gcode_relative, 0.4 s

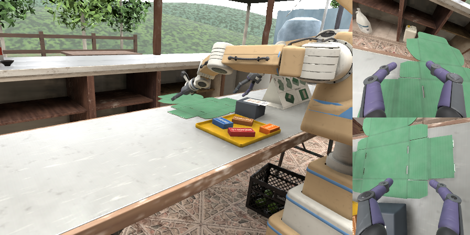R 636 -96 878, 44 36 -82, 19 -93 -31, 81, tips 0 -49 146, 0 49 147. L 741 247 872, 85 0 -53, 19 -93 31, 65, tips 0 41 145, 0 -40 146. Base. Camera -329 942 1183, 80 -51 -32, -53 -85 4

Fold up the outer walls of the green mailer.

T1 G91 G1 X1.4 Y-2.8 Z-38.0 A0.0 B0.0 C0.0 S81.8
T2 G91 G1 X-0.1 Y-4.6 Z-37.1 A-0.5 B0.0 C0.0 S65.3
